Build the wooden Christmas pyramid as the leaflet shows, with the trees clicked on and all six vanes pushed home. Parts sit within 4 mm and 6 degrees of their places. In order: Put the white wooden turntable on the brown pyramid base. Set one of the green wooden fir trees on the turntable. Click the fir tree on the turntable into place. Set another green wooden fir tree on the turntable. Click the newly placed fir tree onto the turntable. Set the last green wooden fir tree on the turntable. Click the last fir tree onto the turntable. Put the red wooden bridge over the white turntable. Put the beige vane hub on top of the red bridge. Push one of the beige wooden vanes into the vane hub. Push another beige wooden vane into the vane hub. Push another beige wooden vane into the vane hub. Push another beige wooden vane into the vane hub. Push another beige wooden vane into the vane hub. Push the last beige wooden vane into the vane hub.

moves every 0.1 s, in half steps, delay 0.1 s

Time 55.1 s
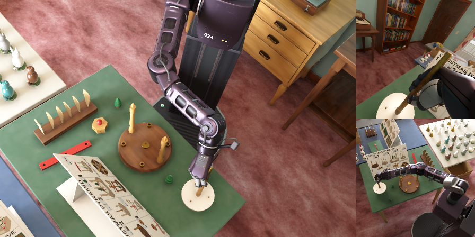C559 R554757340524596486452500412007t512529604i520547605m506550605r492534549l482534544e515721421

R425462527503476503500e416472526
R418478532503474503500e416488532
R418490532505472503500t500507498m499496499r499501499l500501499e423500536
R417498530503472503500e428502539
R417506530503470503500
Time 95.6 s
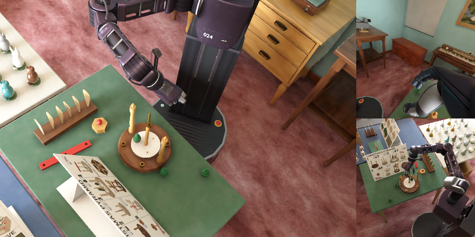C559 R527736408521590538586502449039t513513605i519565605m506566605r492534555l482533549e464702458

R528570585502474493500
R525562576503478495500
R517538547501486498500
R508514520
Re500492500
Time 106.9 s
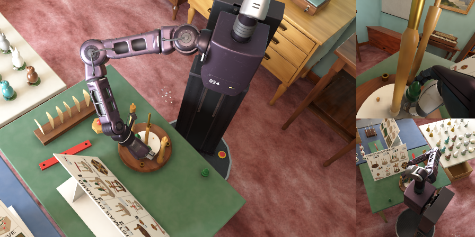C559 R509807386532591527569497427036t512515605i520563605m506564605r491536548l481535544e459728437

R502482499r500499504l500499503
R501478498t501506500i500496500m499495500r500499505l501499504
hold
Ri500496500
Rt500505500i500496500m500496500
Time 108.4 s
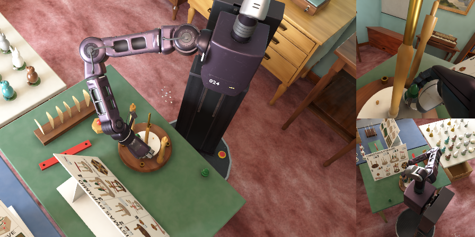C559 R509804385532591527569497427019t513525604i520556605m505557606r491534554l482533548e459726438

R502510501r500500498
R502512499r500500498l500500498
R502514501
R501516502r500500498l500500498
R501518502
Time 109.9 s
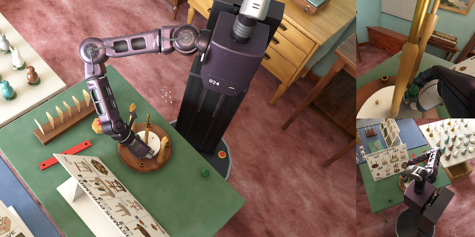C559 R509805385532591527569497428019t513524605i520555605m505557606r492535549l482535544e459727438

Rl500501499
Rr500501499
Rt502510497r500501499
R502500499
R502504499
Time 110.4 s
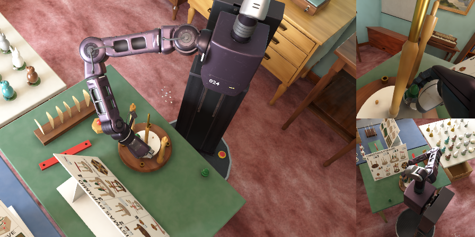C559 R509804385532591527569497427019t514524604i520555605m505557605r492536548l482535543e459726438

Rt501504499i500498499m500497499
Rt500499500i499500500m500501500
Rt500497500i500502500m500502500
Rt500496500i500505500m500505500
Rt500491500i500508500m500508500r500499502l500500501
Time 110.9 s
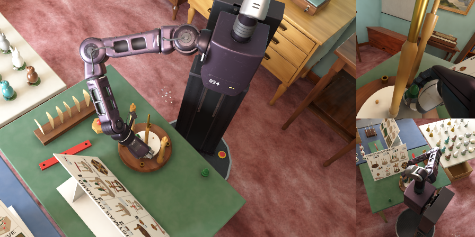C559 R509805385532591527569497428022t514522604i519556605m505558605r492536548l482535543e459727438

Rt499493500m500505500r500498503
Ri500504500r500497504l500498504
Rr500499505l500499503
R499482498
R494452494r500501503l500500501
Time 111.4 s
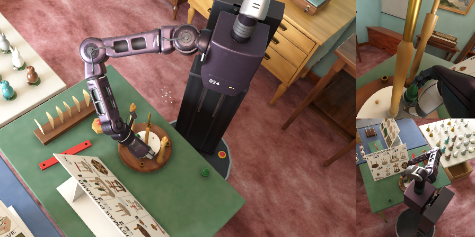C559 R509805385532591527569497427037t513515604i519564605m505564605r492533552l482533547e459727438

R491420490r500500502l500500501
R491400490501500502500l500500501
R495390491502500506500l500500501
R500386494502498508500t500499500i500501500l501499502
R503382497503498510500
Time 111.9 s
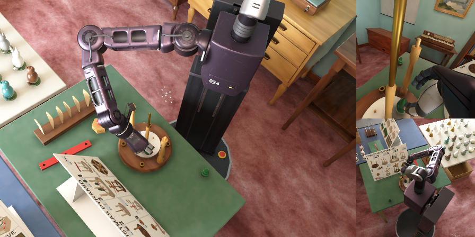C559 R506786383530591527569499427037t513514604i519564605m505564605r492534555l482534548e457718444

R504384499503498510500m500501500
R504386499
R504386501503498503500
R504384501502500499500
R504386501501500496500t500499500i500501500m500501500
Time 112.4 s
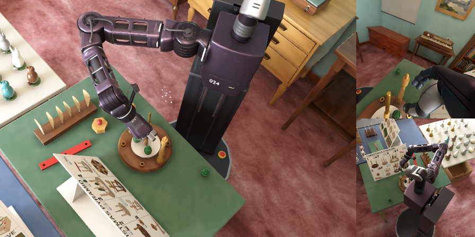C559 R506756383524593528569504428039t513514604i520565605m505565605r492534555l482533550e456711448

R502386501500500492500
R502384501499500490500
R502392501499502490500
R502402501499502490500
R504434501500500492500
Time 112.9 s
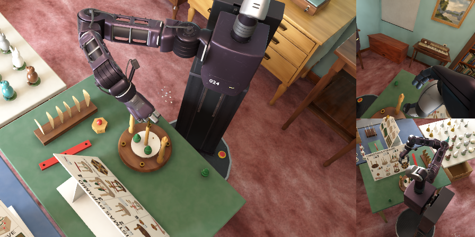C559 R507727384529592527569500427040t513513604i520566605m505566605r492534555l482533550e456706447

R504466499e502486499
hold
R502500499
hold
hold
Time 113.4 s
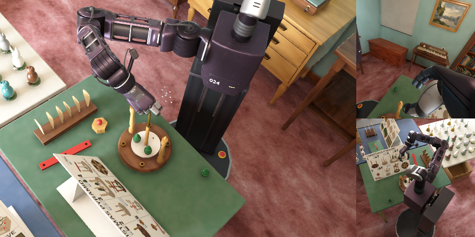C559 R507719384532591527569497427040t513513604i520566605m505566605r492534555l482533550e456704446

hold
B498503500
B494511500
B489522500
B483533499
B478543499
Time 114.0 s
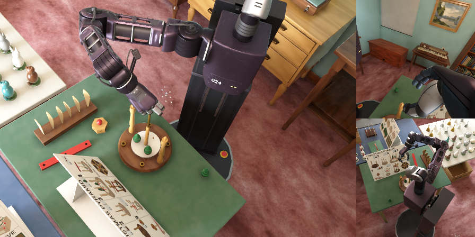C559 R510719385533591527569497427040t513513604i520566605m505566605r492534555l482533550e461704447

B474552499
B472557500
B470560499
B469561499
B469560499
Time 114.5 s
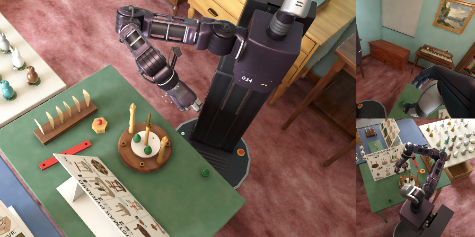C559 R540719390532591527569497427040t513513604i520566605m505566605r492534555l482533550e490704453

B471556499
B475551499
B479543500
B483533500
B488522500
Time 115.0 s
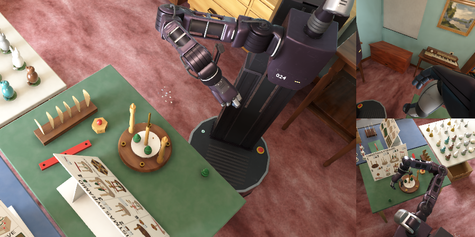C559 R571718396532591527568497427040t513513604i520566605m505566605r492534555l482533550e520704459

hold
hold
hold
hold
hold
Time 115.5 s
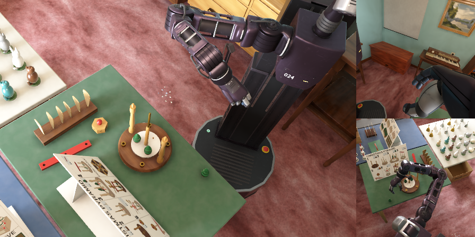C559 R576719397533591527568497427040t513513604i520566605m505566605r492534555l482533550e526704460

hold
hold
hold
R500528487500514500500
R502556474500528500500
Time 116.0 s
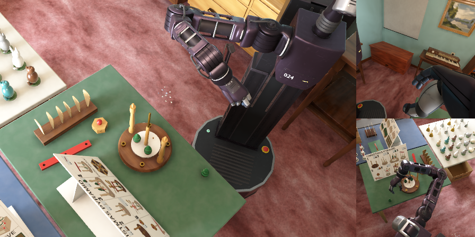C559 R577719397532591527568497427040t513513604i520566605m505566605r492534555l482533550e526704460

R503574468500536500500
R502576466500538500500
R502578466500540500500
R502578466500542500500
R500578466500540500500
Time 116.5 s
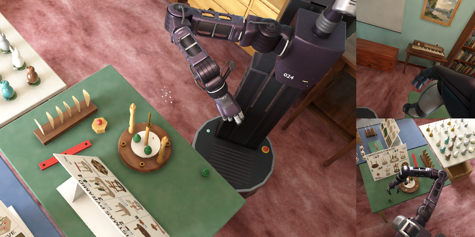C559 R577736389539590517545498411040t513513604i520566605m505566605r492534555l482533550e527706464

R500578466500540500500
R499580469499540498500
R497578471497540499500
R496580474499542498500
R495580476499542496500
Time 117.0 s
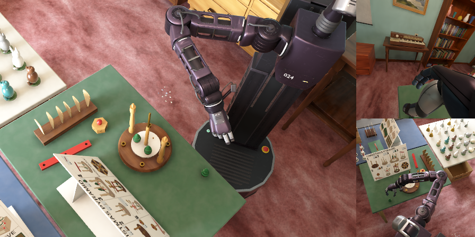C559 R576755381544590503512498401041t513513604i520566605m505566605r492534555l482533550e527710464

R492580480498540494500
R488580481498540494500
R487580485498540494500
R486578488498540494500
R482578491498538492500
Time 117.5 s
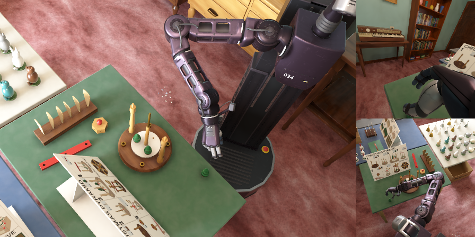C559 R573775375546588487477497403041t513513604i520566605m505566605r492534555l482533550e527717460

R479578494497538490500e507540489
R478578496497538490500
R479578494497540490500
R481574493498536492500
R484562495498532494500
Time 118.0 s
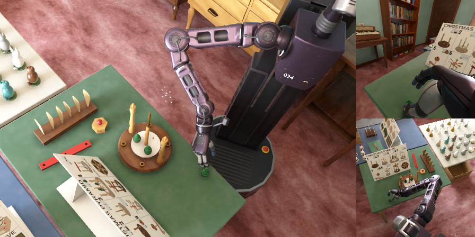C559 R568795373546584470447499415041t513513604i520566605m505566605r492534555l482533550e529728457

R491538499499520496500
hold
hold
hold
R505520496
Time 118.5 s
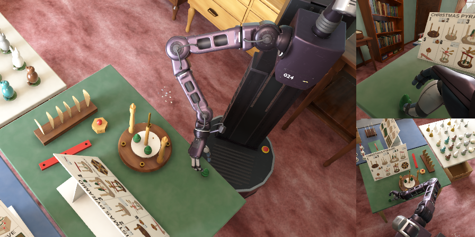C559 R565803372544582463435500424041t513513604i520566605m505566605r492534555l482533550e531734457

R510540491
R515554487
R515554487
R514548490
R510534493e512522486
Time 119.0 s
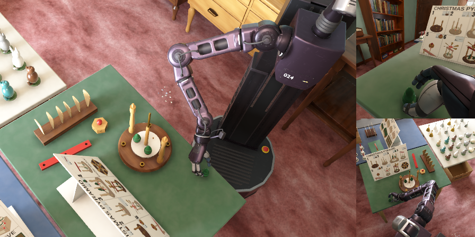C559 R567813370544582463435500424041t513513604i520566605m505566605r492534555l482533550e534742454

R507518496
hold
hold
Rt500505500i500495500m500495500
hold
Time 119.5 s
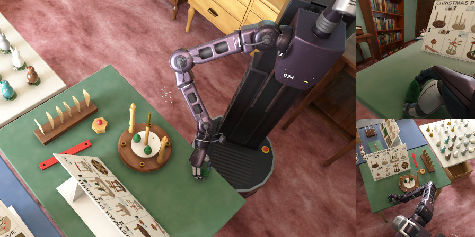C559 R568818369544582463435500424040t513513604i520566605m505566605r492534555l482533550e536745452

Rt500505500m500495500
Rt500504500i500496500m500495500
Rt500504500i500496500m500495500
Rt500501500i500496500m500497500
Rt500499500i500498500m500501500
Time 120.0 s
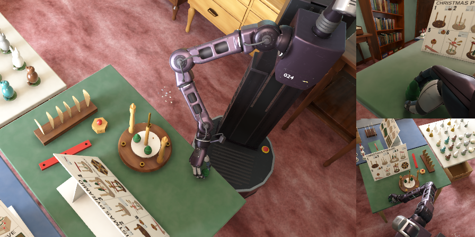C559 R568818369544582463435500424028t513518605i520559605m505559606r492534555l482533550e536745452

Rt500505499i500499500m500498499
Rt500511498i500498499m500495498r500500498l500501498
Rt501512497i500497499m500494498l500500498
R501496502t500509498m500495498r500500497
R499480511500504500500l500500498
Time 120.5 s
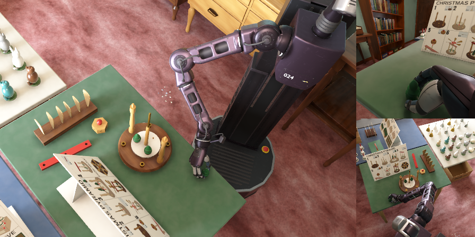C559 R568818369544582463435500424026t513520604i520559605m505559605r492534554l482533548e536745452

R498462526500508500500i499496500m500494499r500500498
R493466559501518502500r500500498l501501498
R488482590501528502500t501509498i499495499r500500498l501501498
R487492607501534502500t501511498m500493498r500500498
R486494611503536501500t501512498r500500498l500500498e493470552
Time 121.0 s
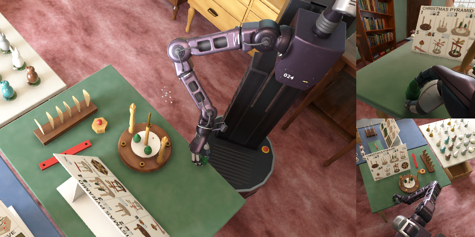C559 R566812383537582457425500434026t513519604i520558605m505559606r492534551l483534545e534740460

R484494610503536503500r500500498
R478494605501536504500
R468490594501538502500i500495499r499501499l500501499
R458484580500538500500
R446478556500536500500
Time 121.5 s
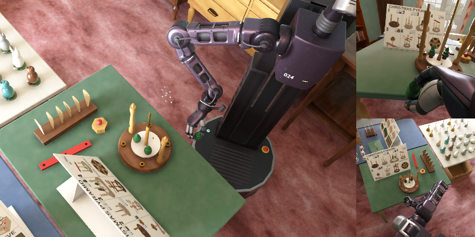C559 R559809408521584449408499461026t513520605i520558605m505558606r492534548l482534543e532732472

R438474536501534502500
R433470514501530502500t502512497i498492498r500501499e491456513
R430468498500526500500e495458518
R429468486499524498500e496462516
R428468476498522501500e495468506
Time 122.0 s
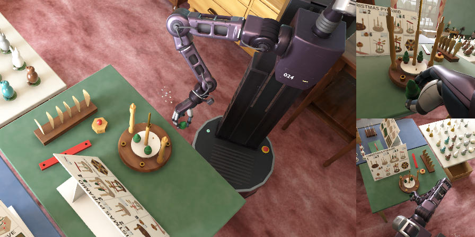C559 R542802414507583445401499487024t513521604i520558605m505556605r491535547l482535543e530722476

R425464467498520501500e492468494
R423464461498520501500e489466485
R424468459498520501500e497492503
R428478464496518501500e510522526
R443500478498514501500e518548536
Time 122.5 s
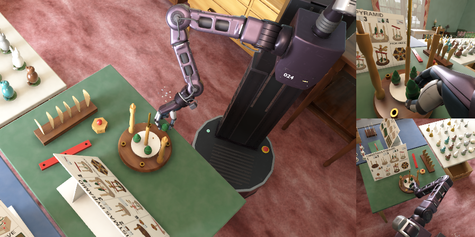C559 R522795406497583444400500505024t513521604i520558605m505556605r492535547l482535543e529715475

R461516481496510501500e521566527
R476534484498508501500e526578523
R489548491e531582520
R501544496
R504524499
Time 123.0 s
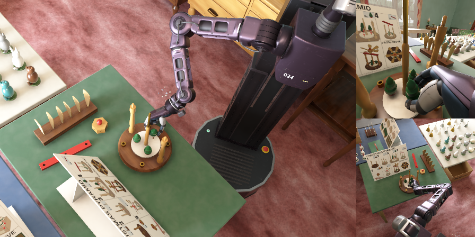C559 R514802403493582443401500512024t513521604i520558605m505556605r492535547l482535543e535731482

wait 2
R502500499
hold
R502500499493500498500
R503502501488500495500e512508517
R503504501481498493500e524522530
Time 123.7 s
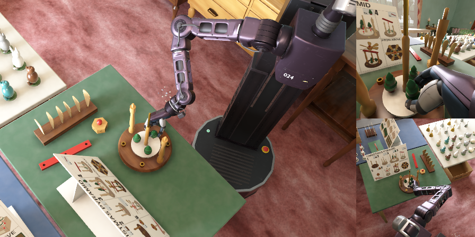C559 R515804403494581442401501512024t513521604i520558605m505556605r492535547l482535543e537735483

R503504501479500492500e532532536
R503504501479500494500
R500502500484500495500e529528525
R502504499
R502508499496500499500e519524509
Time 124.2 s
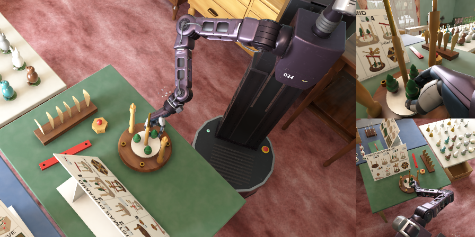C559 R515805403499571430401508510024t513521604i520558605m505556605r492535547l482535543e543741490

R501510497e518524505
R501512497e518522503
R502512499e513516500
R502510499
R502506499
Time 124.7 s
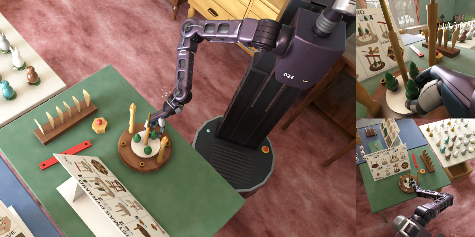C559 R515807403499570428401509510024t513521604i520558605m505556605r492535547l482535543e548746491

hold
hold
hold
Rt501506499i500495499m500498500
Rt500499500i500499500m500499500
Rt500498500i500502500m500502500
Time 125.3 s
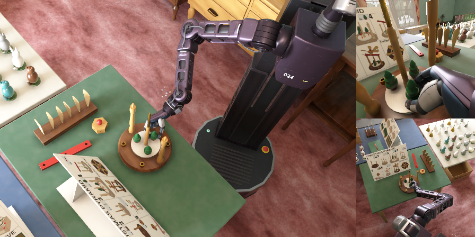C559 R515808403499570428401509510025t513520604i520559605m505556605r492535547l482535543e548747491

Rt500496500i499504500m500504500
Rt500495500i500506500m500508500r500500501l500500501
Ri500504500l501498502
Rt500498500r500499505l500499504
Rr500499504l500499503
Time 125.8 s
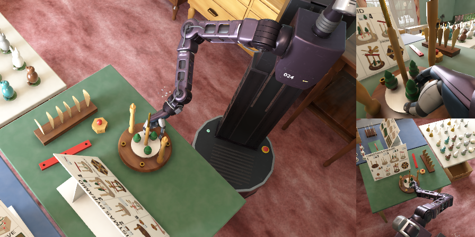C559 R515808403499570428401509510037t512515605i520564605m505564605r492535549l482534544e548747491

R500494500
R498480501r500500502l500500501e502498508
R498476501t500506500i500495500m500495500r500500504l500499503e505498511
Rt500505500r500500503e504500507
Rt500505500i500495500m500495500
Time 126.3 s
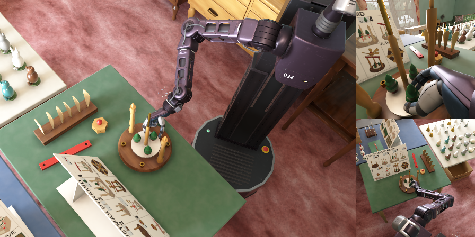C559 R514805403499570428401509510033t513517605i520562605m505562605r492534554l482533549e549747493

Rt500504500i500495500m500495500
Rt500504500i500495500m500495500
Rt500504500i500495500m500499500
Rt500499500i500495500
Ri500495500
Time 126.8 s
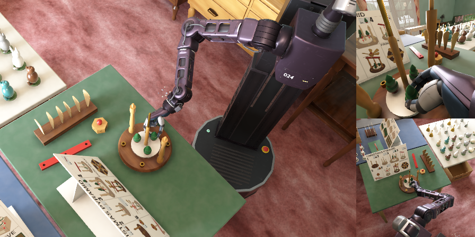C559 R514805403499570428401509510023t513521605i520555605m505559606r492534555l482532550e549747493

Rt500502499i500498499m500498499
Rt501508498m500496498
Rt501513497i499498499m500495498r500500498l501501498
Rt501515497i499495499m500494498
R502502499t501513497m500493498r500500497
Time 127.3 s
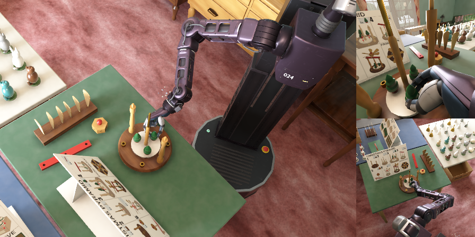C559 R514805403499570428401509510021t513522604i520554605m505558605r492534554l482533549e549747493

R502506499t501511497i499493498l500500498
R502510499r500500498
R502512499t500511497r500500498l500500498
R502514499
R500514500t500512497i499495499r500500498l501501498
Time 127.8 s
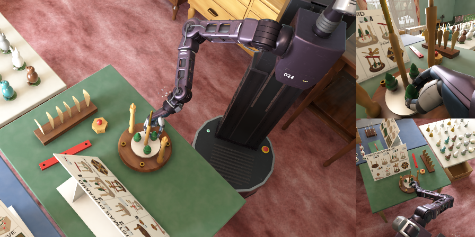C559 R514806403499569428401509510020t514522604i520552605m505557605r492534551l482533546e549748493

R500514500
R499514498t498512497m500495499r500500498l500501498
R499514498
hold
R502508499t495512497r500501499l500501499
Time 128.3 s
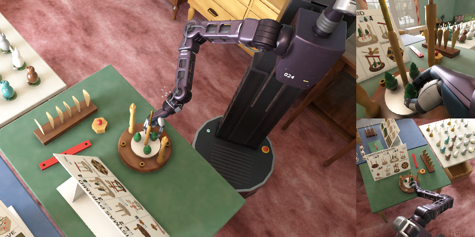C559 R514807403499569428401509510020t516522604i520552605m505557605r492534549l482534543e550749493

R501502497
R501496497
R501492497
R501492497r499501499
hold
